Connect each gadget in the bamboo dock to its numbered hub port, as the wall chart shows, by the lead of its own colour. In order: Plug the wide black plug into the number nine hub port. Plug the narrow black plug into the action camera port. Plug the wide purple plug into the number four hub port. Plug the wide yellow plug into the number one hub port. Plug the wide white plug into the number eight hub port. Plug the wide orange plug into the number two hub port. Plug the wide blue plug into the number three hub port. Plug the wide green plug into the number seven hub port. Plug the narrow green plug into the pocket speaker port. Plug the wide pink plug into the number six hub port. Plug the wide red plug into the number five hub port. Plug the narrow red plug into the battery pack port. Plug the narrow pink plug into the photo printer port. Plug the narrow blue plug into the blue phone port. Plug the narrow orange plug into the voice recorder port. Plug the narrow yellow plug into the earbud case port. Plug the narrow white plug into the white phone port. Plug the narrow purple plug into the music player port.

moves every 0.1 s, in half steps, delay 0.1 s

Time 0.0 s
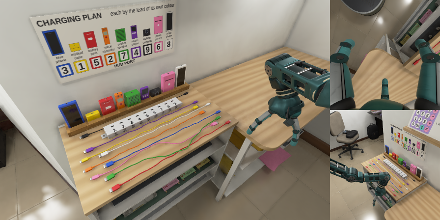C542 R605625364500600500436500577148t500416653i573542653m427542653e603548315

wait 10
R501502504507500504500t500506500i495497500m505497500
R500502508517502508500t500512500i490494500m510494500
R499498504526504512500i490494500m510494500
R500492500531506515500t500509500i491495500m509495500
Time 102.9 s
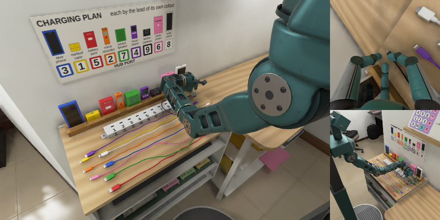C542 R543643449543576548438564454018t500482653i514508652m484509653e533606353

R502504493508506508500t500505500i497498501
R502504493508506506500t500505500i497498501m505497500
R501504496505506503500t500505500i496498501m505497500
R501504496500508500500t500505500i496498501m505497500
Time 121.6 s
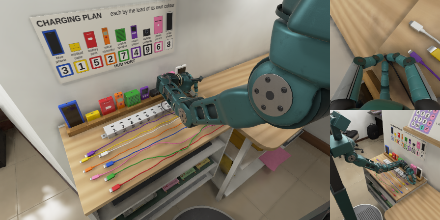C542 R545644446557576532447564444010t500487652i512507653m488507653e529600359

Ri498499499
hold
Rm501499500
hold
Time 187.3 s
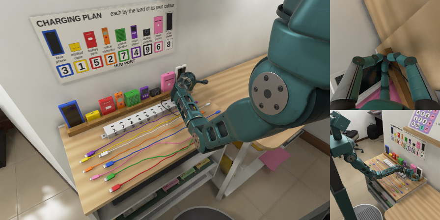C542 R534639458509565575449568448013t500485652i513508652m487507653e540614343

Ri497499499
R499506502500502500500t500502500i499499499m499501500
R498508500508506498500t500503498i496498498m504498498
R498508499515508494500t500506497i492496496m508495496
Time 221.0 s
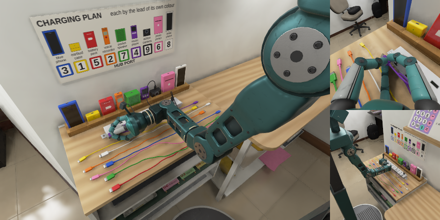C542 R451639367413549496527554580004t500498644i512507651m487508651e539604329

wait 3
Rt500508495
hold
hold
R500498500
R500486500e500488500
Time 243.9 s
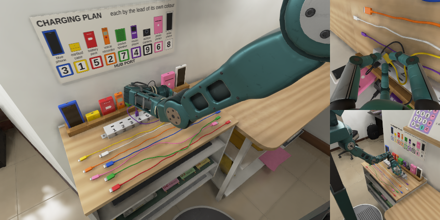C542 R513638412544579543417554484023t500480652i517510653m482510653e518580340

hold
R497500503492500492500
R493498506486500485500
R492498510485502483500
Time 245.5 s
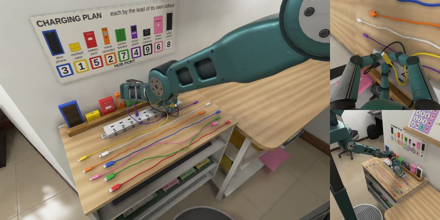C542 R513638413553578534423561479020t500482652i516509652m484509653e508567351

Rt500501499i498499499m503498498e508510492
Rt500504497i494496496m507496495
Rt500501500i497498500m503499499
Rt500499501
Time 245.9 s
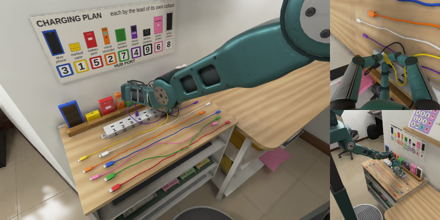C542 R513638413552578535422560481014t500487651i515508652m486508652e510570349

Rt500498502i496498500
Rm503498500
Ri495497498
Rm504498499
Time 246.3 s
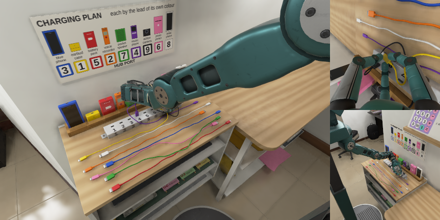C542 R513638413552578535422560481015t500486653i514508654m485508653e510570349

Ri495497498m505497498
hold
R500500500506498500500
R501500496517494502500i495497497m506497497
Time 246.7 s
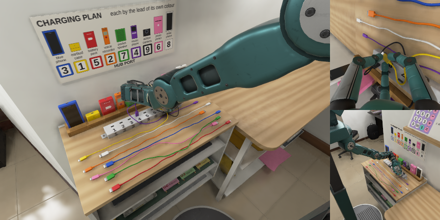C542 R513638413552578536422560481015t500486653i514508654m486508654e510571348

R500502492525490502500i494497497
R502500491529488501500
R500500492529488501500i494496497m506496496
R500502492530490503500
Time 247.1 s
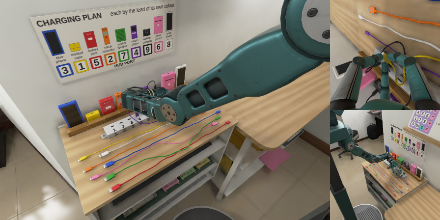C542 R513638412548570553423562487015t500486653i514508653m486508654e517581338

R500504494528490503500m507496496
R500506494527490501500i493496497
R501506496521494501500i493496496
R500506498i492496496m507496496
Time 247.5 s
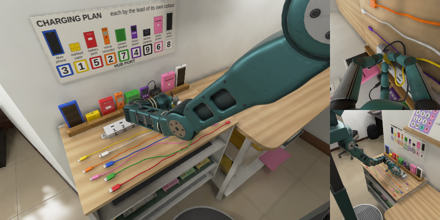C542 R513638411542559568423563493014t500486653i514508653m486508653e520584333

R499504502
R497506505m508496496
Ri492495496
hold
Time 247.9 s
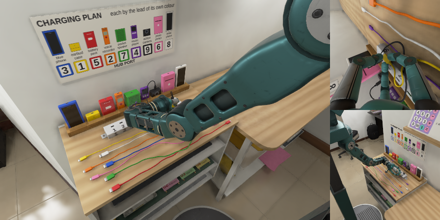C542 R513639411542556571423563495014t500486653i514508653m486508652e519584333

Rm509495497
Ri492495496
hold
Rm510494495
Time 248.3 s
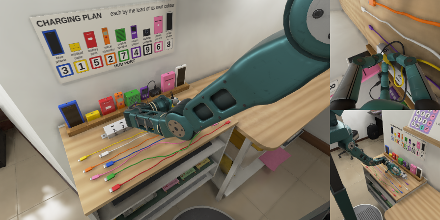C542 R513639411542557571422563495014t500486653i513507652m486508653e519584333

hold
Rm511494495
R500504502502498501500t500498500i494497497m509495495
R502504500508498506500i495497497m509495494
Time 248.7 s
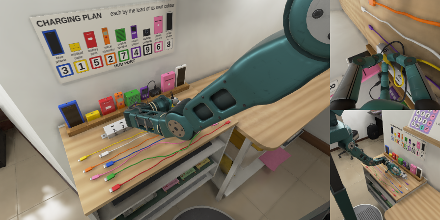C542 R513639411542557571422563495014t500486653i512507652m485508654e519584333

R502504500515500511500
R500506502518500512500i495497497
R500508502518500514500m509495495
R500508502518500514500i495497498m509495495
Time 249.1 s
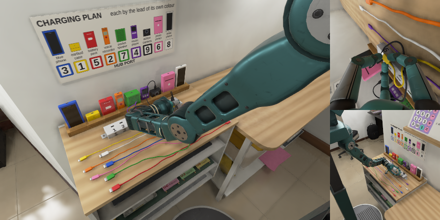C542 R513639411538552577419558501015t500484653i513508652m486508652e520585332

R499508502513500509500
R499506504507500504500m509495496
Ri495497498
hold
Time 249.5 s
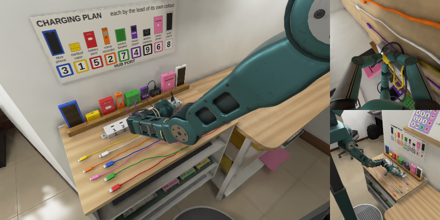C542 R513640411534546582415552507015t500484653i513508652m486508652e520585331

hold
Rt500505500i499500500m501499500
Ri500500501m499500501
Rt500505500i501500501
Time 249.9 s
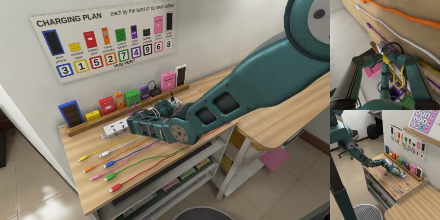C542 R513640411534546582415552507015t500486653i514508652m486508652e520585331

R499504502t500506500
Rt500505500
Rt500504498i494497497m506496497
Rt500515492i480489489m520488489
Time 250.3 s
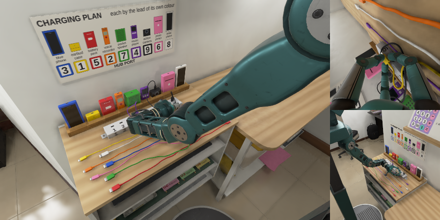C542 R513640411534546582415552507013t500491653i514508653m485509653e520585332

Rt500524484i469482478m531482478
Rt500526482i466481473m534480473
hold
R499502502
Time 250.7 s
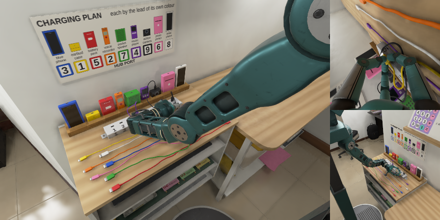C542 R513640411535546582415552507005t500496650i512507652m487508652e520585332

R498500500t500520486
R500498500
R501496498
R503494495
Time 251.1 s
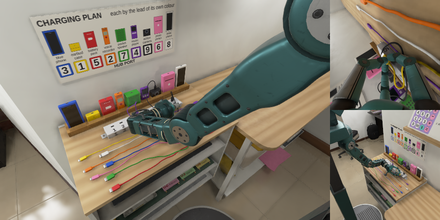C542 R513639411535546582415552507003t500500648i512507652m487508652e521586331

R504494493t500515490i469482476m531482476
R505494495t500504497i475486483m525486483
hold
Rt500504497
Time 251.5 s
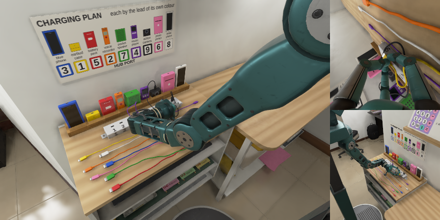C542 R514638410534546582415552507006t500505645i513507652m487508652e524588328

hold
hold
hold
R499484494500502508500
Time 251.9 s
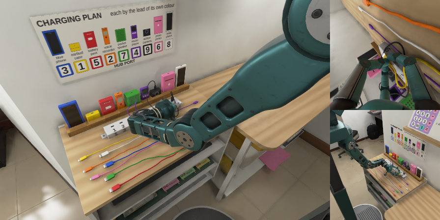C542 R514638410534546582415552507006t500504645i513507652m487508652e524588328

R497466488500506516500
R490452478501506527500
R480448470501504535500
R465450459501498543500t500506496i474485481m526485481
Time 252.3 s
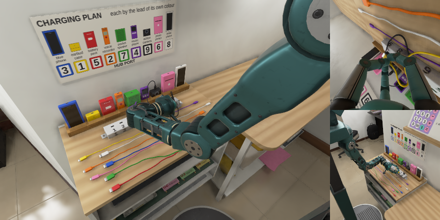C542 R512630406530551581408538510006t500504645i513507652m487508652e529590324

R449454453500494549500t500508495i471483478m529483478
R438462450497492554500t500510493i468482475m532482475
R429472448497490554500t500511492i467481473m533481473
R425484447495492553500
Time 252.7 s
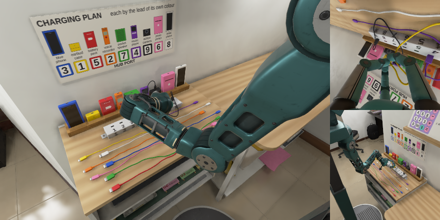C542 R498621394501559581400496504006t500505645i512507652m487508652e536594315

R421490448493494553500t500511492
R418496447491496554500
R418502447487500553500
R419508450480506552500
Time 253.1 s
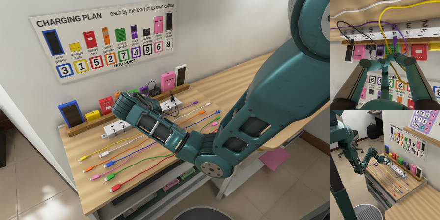C542 R479620382475559577410458504006t500505645i512507652m487508652e536594313

R422512454476512550500
R428516461470516543500
R434520467466520538500
R441524480463524532500
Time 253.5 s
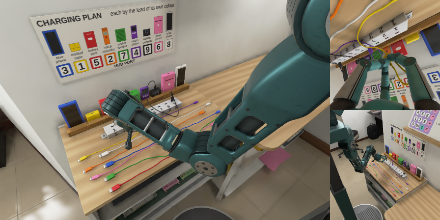C542 R463624373464564568430433525006t500505645i512507652m487508652e531593314

R447526493459526525500
R456524507459526519500
R465522515462522514500
R473520523469516508500
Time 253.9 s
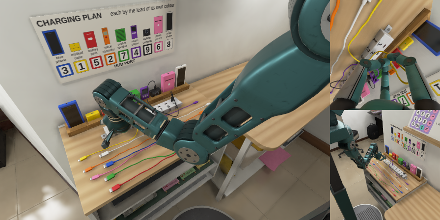C542 R454629372465575556446434553006t500505645i512507652m487508652e523590319

R480516526474510505500
R487512520484506502500
R493508512490502502500t500509493i469482476m531482476
R497502505t500505497i475486483m525485483
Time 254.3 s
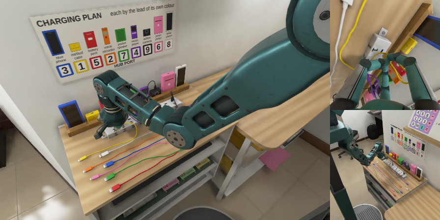C542 R450632377466582546453442567006t500505645i512507652m487508652e517585327

hold
hold
hold
hold
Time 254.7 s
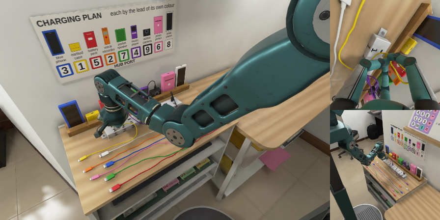C542 R450632377465582545453443567006t500504645i513507653m487508652e517585328

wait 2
R500506500
R500512500
R500512500
R500508500
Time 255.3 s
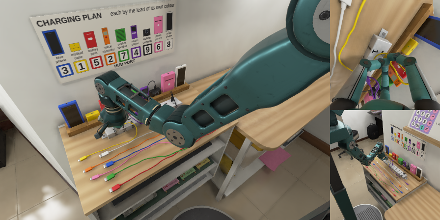C542 R450634377465582545453443567006t500504645i513507653m487508653e517585328

R500508500
R500508500
R500506500
R500506500
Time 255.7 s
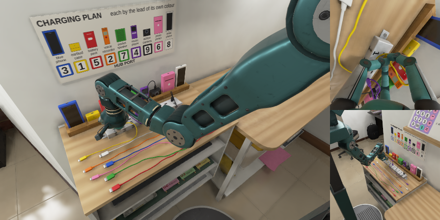C542 R450635377465582545453443567006t500504645i513507653m487508653e517585328

R502508500
Rt500506496i473484481m527484481
R500506502t500508495i470483478m530483478
Rt500511492i467481474m533481474
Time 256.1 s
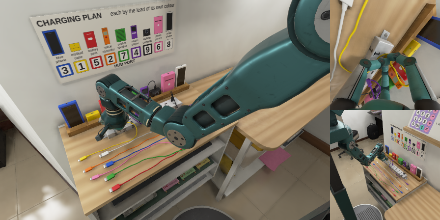C542 R450636377465582546453442567006t500505645i513507652m487508652e517585328

R500506500500502498500t500512492i466480473m534480473
hold
hold
Rt500502499
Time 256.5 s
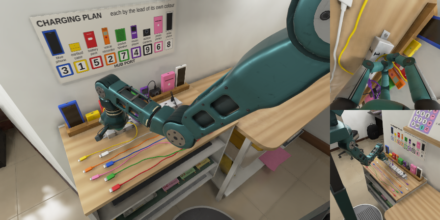C542 R450636377466582546453443567011t500515638i511506652m489507652e517585328

Rt500498501
R502510500i467481472
R502512500t500499501
hold
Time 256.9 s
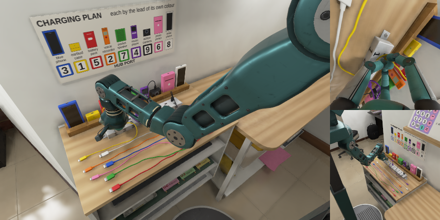C542 R450636377465582546454442567010t500514639i511506653m489507652e517585328

hold
R498502500500500500500
hold
hold
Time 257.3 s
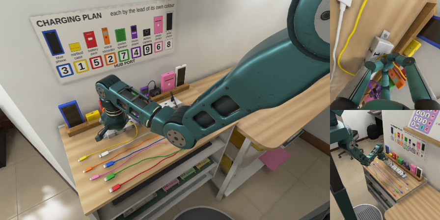C542 R449636377465581547454442567010t500514639i511506653m489507652e517585328

hold
hold
R503508497498498499500
R505514495497498497500
R505516495
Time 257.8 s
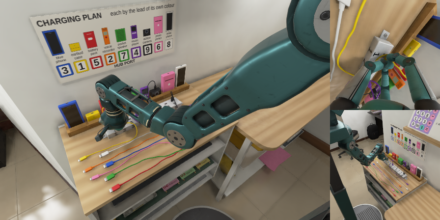C542 R449637377465581546454442567011t500514639i511506653m488507652e517585328

hold
Rt500500499
hold
R505514495498500499500
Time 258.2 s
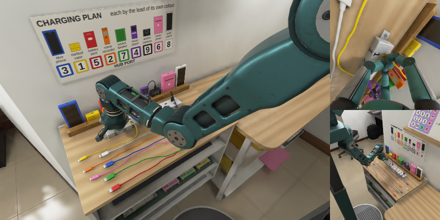C542 R449637377465581547454442567011t500514639i511507653m488507652e517585328

R503510497503500503500
R503504497510500508500t500500501
R503504495517500510500
R503504495519500512500
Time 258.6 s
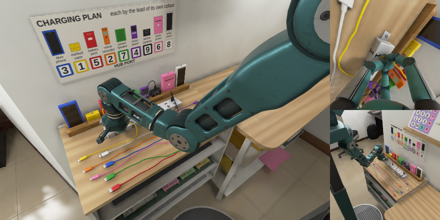C542 R450637377462578549455438564011t500514639i511506653m488507653e520587325

R505506495520500513500t500504499i464479471m536479471
R503506495518500514500
R503508497516500513500
R501508498515500509500t500502499i463479468m537479469
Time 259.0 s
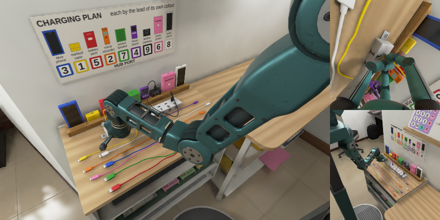C542 R450638376455566560462425554012t500517639i511506654m489507653e527591319

R502508500510500506500t500502500
R500508500
Rt500501500
R500506500500500500500
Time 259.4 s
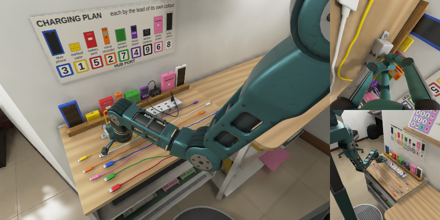C542 R451638375452559565466419548013t500519638i511506654m489506654e531592316

hold
hold
hold
hold
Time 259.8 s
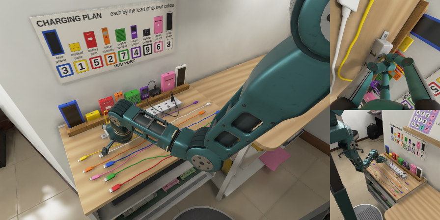C542 R451639375452558565467419548014t500520638i511506654m489506654e531593316

hold
hold
hold
hold
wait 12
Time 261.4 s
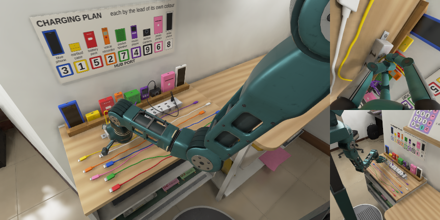C542 R451639375452558565467419548014t500520638i511506654m489506654e531593316

hold
hold
hold
hold
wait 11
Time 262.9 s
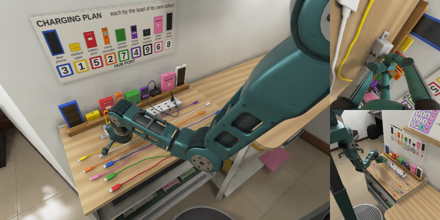C542 R451639375452558565467419548013t500520638i511506654m489506654e531593316

hold
hold
hold
hold
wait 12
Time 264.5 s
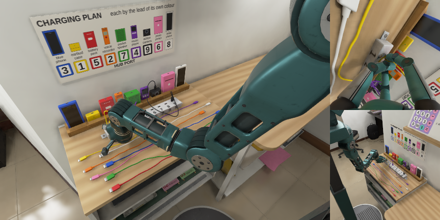C542 R451639375452558565467419548013t500520638i511506654m489506654e531593316

hold
hold
hold
hold
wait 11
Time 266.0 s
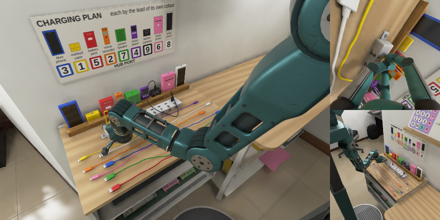C542 R451639375452558565467419548014t500520638i511506654m489507654e531593316

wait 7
Rm537478468
hold
hold
hold
hold
Ri463479468
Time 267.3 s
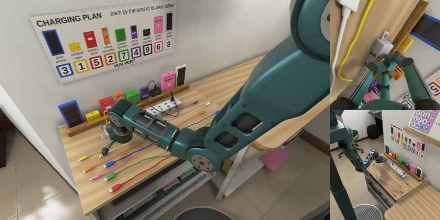C542 R451639375452558565467419548014t500520638i510506654m489507654e531593316

hold
hold
Rm538478467
hold
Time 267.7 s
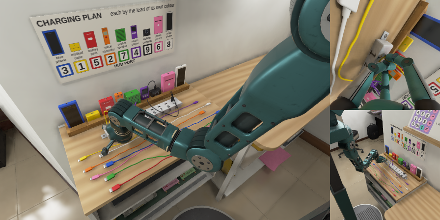C542 R451639375452558565467419548013t500520638i510506654m488507655e531593316

hold
R500488502
R504468501501498496500
R512448499506488490500
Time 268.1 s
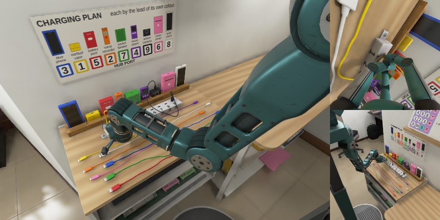C542 R451637375452559565466419548013t500520638i508505653m487507656e531593316

R526438497512476481500i468481471m541476464
R549436506518468473500t500500501i475486478m537479466
R569438520523464467500t500479514i499499501m510494495
R583448533523462461500t500477514i502501502m506496497
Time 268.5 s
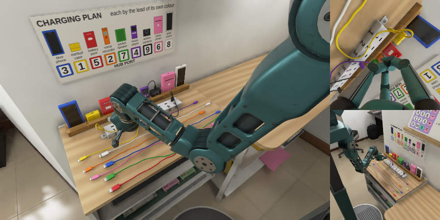C542 R459623376449560561445422531004t500521637i500500648m492505654e533593316

R593460540520464458500t500477514i504503503m503498498
R601470548518466456500t500479513i504502501m502499498
R606476551515468455500
R607484555512472451500m502499499
